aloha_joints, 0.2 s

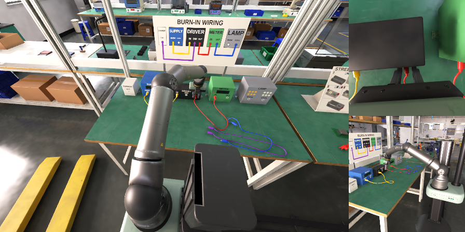R joints 89 59 -34 61 38 59 -34, -140 -694 53, 0 -20 -98, -100 0 0, 26. Torso joints 410. Base. Head -84 48. Camera -59 71 660, 7 -67 -74, -99 -10 0
[1.558, 1.024, -0.599, 1.059, 0.667, 1.029, -0.599, 0.23, 0.410, 0.000, 0.000, 0.000, -1.466, 0.833]

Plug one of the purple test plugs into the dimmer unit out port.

[1.550, 1.017, -0.612, 1.066, 0.675, 1.036, -0.602, 0.23, 0.411, 0.000, 0.000, 0.000, -1.463, 0.833]
